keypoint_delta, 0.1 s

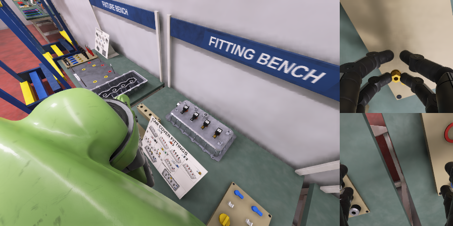R 461 638 -286, 0 100 0, -45 0 89, 126, tips 18 -74 147, 18 74 147, -18 74 147, -18 -74 147. L -302 774 483, -1 100 0, -94 -1 -35, 7, tips 19 11 147, 18 -11 147, -18 -13 147, -18 13 148. Base. Head 38 53. Camera 806, 0 80 60, 100 0 0

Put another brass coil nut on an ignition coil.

Ri500500500m500500500 L500500501496499497505499501t500500501i500500501m500505498r500496498 B500500500 E499500
